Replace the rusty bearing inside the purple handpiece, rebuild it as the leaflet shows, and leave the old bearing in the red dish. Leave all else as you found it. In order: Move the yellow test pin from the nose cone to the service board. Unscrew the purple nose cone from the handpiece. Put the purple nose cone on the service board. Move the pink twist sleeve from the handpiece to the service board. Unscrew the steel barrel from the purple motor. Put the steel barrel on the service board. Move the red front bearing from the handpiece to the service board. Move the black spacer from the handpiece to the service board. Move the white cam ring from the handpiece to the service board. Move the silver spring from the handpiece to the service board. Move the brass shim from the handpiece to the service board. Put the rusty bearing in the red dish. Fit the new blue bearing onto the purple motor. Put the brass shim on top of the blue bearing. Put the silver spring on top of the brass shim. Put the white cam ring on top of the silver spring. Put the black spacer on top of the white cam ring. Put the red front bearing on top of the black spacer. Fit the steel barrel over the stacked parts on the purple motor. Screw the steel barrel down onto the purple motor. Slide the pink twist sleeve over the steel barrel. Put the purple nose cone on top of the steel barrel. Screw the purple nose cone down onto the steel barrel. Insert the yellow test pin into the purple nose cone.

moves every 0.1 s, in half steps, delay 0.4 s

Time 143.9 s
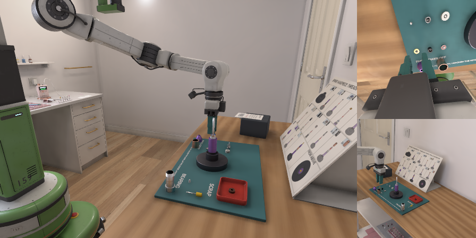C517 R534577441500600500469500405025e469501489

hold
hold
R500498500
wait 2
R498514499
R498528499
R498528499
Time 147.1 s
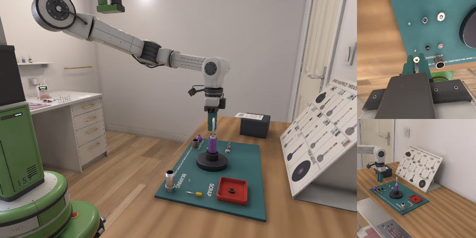C517 R533565438500600500468500405014e470495490

R488436423
R487462409
R485482398
R484498399e530496434
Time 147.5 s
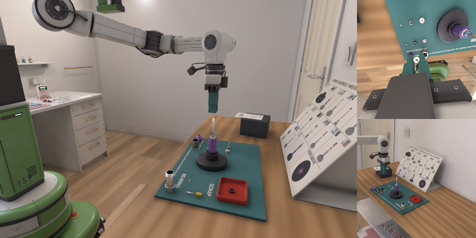C517 R532545426500600500468500405014e476486487

R487506413
R491514440
R494522468
R498522489
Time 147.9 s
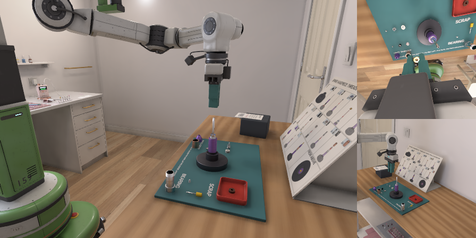C517 R528541406500600500468500405014e482484475

hold
hold
hold
R502500501
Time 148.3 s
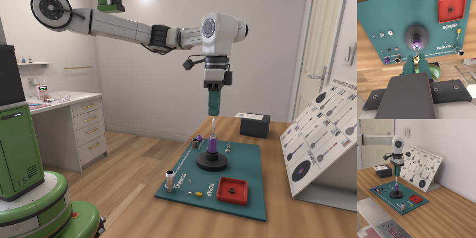C517 R527544398500600500468500405014e484486468

R502502501
hold
R500504500
R500504500
R500504500
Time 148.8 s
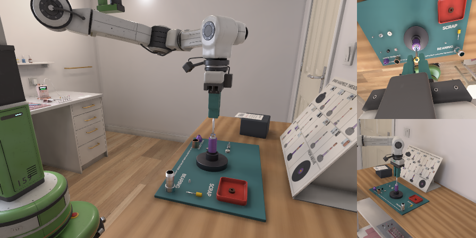C517 R528545398500600500468500405014e484486468

hold
hold
hold
R497520501
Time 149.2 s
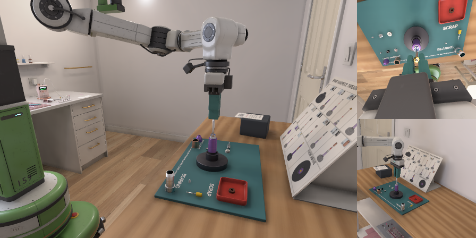C517 R528546398500600500468500405014e484487468

R497540501
R498550499
R500548500
R500538500e497514498
R498524499
